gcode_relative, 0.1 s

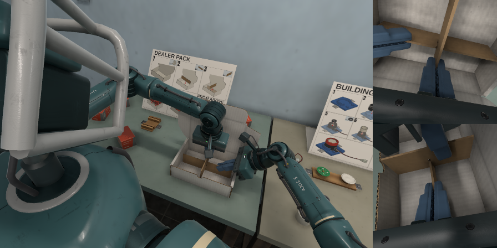R 450 -92 827, -19 73 -65, 97 25 0, 2. L 457 -34 847, 18 5 -98, -25 97 0, 2. Base. Camera 4 -250 1387, 63 45 -63, 60 -80 4

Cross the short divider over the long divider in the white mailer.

T1 G91 G1 X0.0 Y0.0 Z0.0 A0.0 B0.0 C0.0 S0.3
T2 G91 G1 X0.0 Y-0.1 Z-2.3 A0.0 B0.0 C0.0 S0.0
